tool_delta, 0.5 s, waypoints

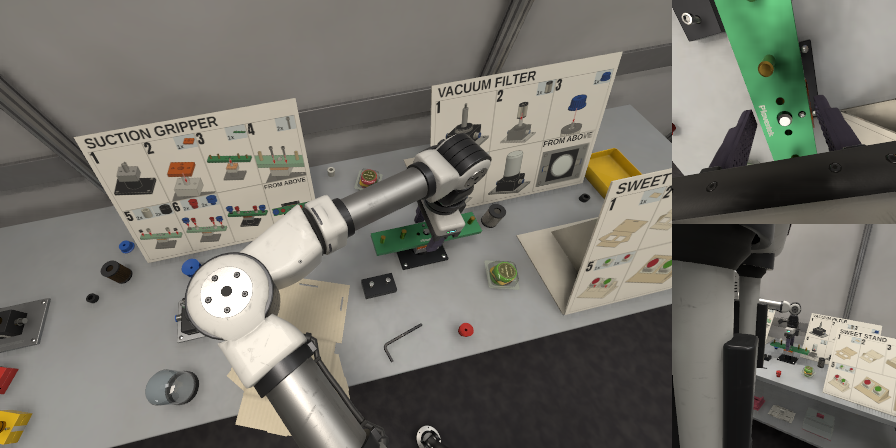R 172 572 299, 0 100 0, -22 0 98, 61. Base. Camera 655, -3 87 49, 100 4 0

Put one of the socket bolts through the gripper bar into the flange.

R508495456500500478465 B500500500
